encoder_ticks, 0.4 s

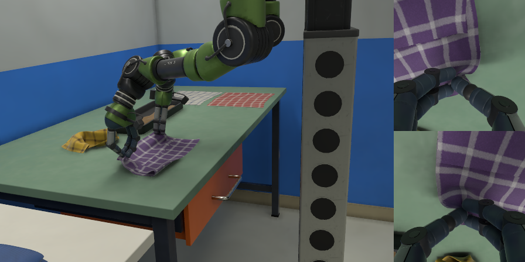R joints -30 -9 91 -39 -85 -66, 409 -110 846, 16 9 -98, -26 97 4, 0, tips 0 1 143, 12 12 145, -12 12 146. L joints -23 -9 91 -38 -73 -82, 433 130 846, 14 -12 -98, 48 88 -5, 0, tips 0 -1 143, 12 -13 146, -12 -14 145. Torso joints 787. Base. Camera -69 1060 1204, 27 -92 -28, -96 -27 -5
1703,1951,3080,1607,1076,1294,0,0,1,143,12,12,145,-12,12,146,1781,1948,3084,1611,1218,1111,0,0,-1,143,12,-13,146,-12,-14,145,787,0,0,2048

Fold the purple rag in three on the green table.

1625,1849,3177,1550,1111,1443,0,0,9,138,12,6,143,-12,3,143,1755,1832,3192,1567,1301,1229,0,0,-10,137,12,-4,142,-12,-6,143,787,0,0,2048
